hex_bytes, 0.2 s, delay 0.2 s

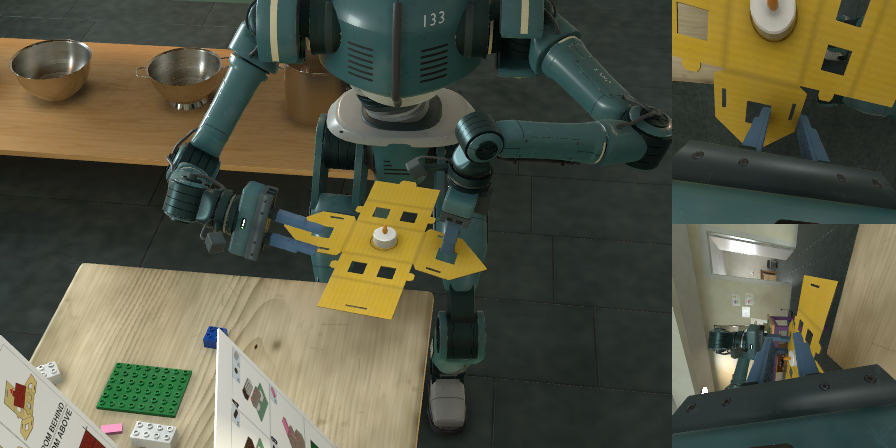R -65 1006 1231, 95 22 -23, -28 92 -27, 26. L 160 1069 1302, -16 99 5, 29 -1 96, 37. Camera 1967, -2 62 78, 100 3 0

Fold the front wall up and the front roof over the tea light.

88A83A7DC8E3881963C47800800800800800800BF5
